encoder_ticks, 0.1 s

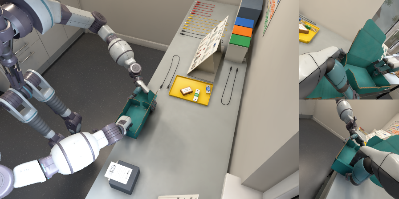R joints 75 40 -85 99 91 -43 -44, 599 2 818, 2 9 -100, 0 100 9, 1, tips 22 43 152, 24 73 153, 9 55 84. L joints 25 55 -40 98 137 -18 -19, 595 198 809, 1 -91 -41, -100 -1 0, 119, tips 21 18 148, 30 -142 144, 6 -140 149. Torso joints 522. Base. Camera 960 -498 1878, -24 57 -79, 93 37 -1
2904,2502,1082,3170,3081,1555,1548,1,22,43,152,24,73,153,9,55,84,2337,2677,1589,3163,3604,1840,1829,119,21,18,148,30,-142,144,6,-140,149,522,0,0,2048

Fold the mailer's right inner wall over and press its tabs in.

2886,2516,1095,3173,3121,1588,1495,0,23,56,148,26,62,150,9,55,83,2337,2677,1589,3163,3604,1841,1829,119,21,15,149,30,-140,144,6,-141,149,522,0,0,2048
